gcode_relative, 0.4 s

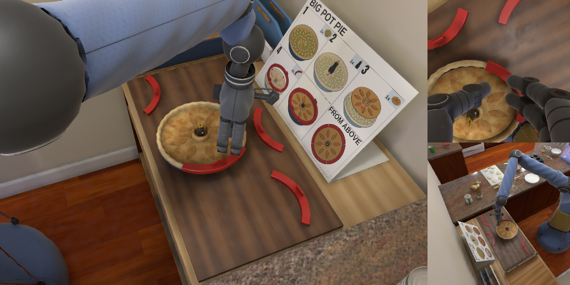R 599 -707 131, -4 2 -100, -90 -43 3, 22, tips 0 -23 177, 15 21 178, -15 21 178. Base. Camera 113 -999 819, 51 36 -78, 58 -81 0

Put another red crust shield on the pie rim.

G91 G1 X57.2 Y-3.3 Z-0.7 A-0.3 B2.5 C-16.6 S21.8
